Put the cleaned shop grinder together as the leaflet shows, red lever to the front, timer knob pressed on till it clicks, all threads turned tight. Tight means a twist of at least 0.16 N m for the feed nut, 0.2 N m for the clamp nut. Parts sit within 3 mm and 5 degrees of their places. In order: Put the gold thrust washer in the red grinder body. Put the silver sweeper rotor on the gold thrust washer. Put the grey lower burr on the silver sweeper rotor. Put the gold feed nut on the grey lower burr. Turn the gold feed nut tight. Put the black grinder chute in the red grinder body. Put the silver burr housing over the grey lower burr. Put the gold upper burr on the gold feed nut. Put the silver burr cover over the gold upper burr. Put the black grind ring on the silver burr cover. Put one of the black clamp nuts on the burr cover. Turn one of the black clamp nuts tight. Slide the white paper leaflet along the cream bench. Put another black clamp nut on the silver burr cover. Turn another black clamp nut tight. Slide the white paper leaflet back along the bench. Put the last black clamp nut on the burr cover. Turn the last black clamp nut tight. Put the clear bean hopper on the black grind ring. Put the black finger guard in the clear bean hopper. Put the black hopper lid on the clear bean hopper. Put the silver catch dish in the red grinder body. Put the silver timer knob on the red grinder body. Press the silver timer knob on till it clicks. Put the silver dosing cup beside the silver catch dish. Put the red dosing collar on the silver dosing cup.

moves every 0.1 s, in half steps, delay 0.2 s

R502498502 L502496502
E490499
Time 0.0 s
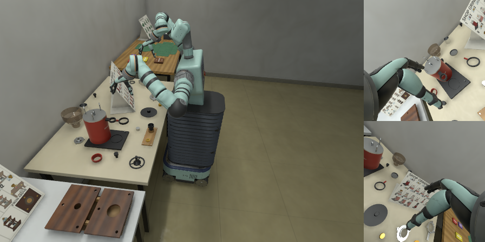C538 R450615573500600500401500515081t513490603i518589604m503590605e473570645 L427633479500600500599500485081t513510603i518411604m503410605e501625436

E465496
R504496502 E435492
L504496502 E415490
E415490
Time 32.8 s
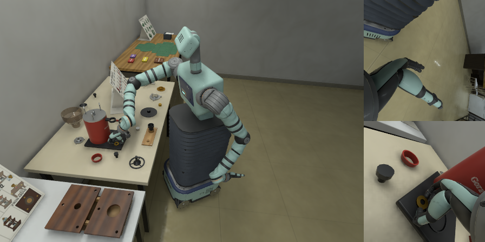C538 R406723471500600500400500491018t513514590i515553591m505536562e430651543 L611761443600494494491419442081t513510603i518411604m503410605e600690459

hold
Rt501504500i501497499
R502486502m500500497
R502462502
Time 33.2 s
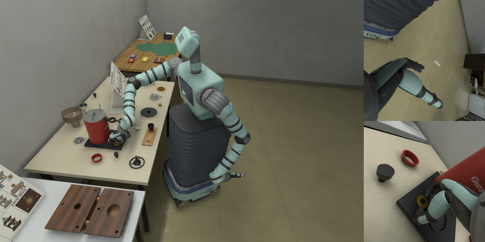C538 R407723471500600500400500491016t513517590i515554591m505536560e430651543 L611761443600494494491419442081t513510603i518411604m503410605e600690459

R507438493500498500500t500501499m500500497e488462498
R515422478500494500500e492454487
R524414469500492500500e496452483
R530408472500490500500i500497500m500501500
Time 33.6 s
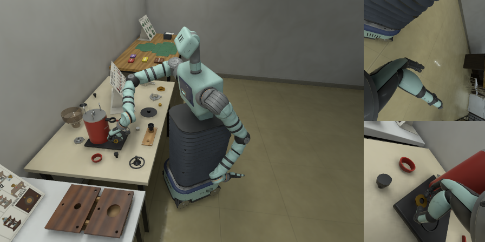C538 R408711468500600499401500489015t514518590i515554591m505536556e428644542 L611761443600494494491419442081t513510603i518411604m503410605e600690459

R526404485502490500500
R516398500500492498500
R502398516500492498500
R488402529500492500500i500496498
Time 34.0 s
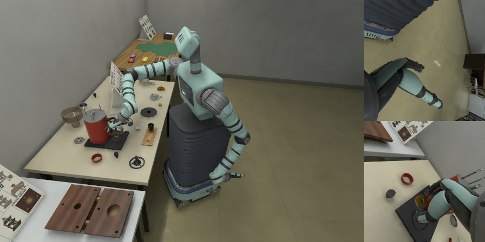C538 R413690464500600499402500482016t514517590i515554592m505537556e426632542 L611761443600494494491419442081t513510603i518411604m503410605e600690459

R473408539500492500500
R458416545502492500500t500503500i501494498m500500499
R447426547502494500500
R439432550500494500500m500500498
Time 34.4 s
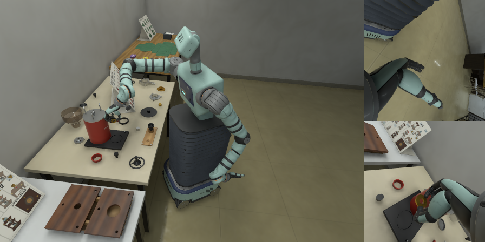C538 R408670472500600500403500476015t514518590i515553591m505537556e424621552 L611761443600494494491419442081t513510603i518411604m503410605e600690459

R431442549500494498500i501495498
R423454548500494500500
R418474539
R414498525500496500500
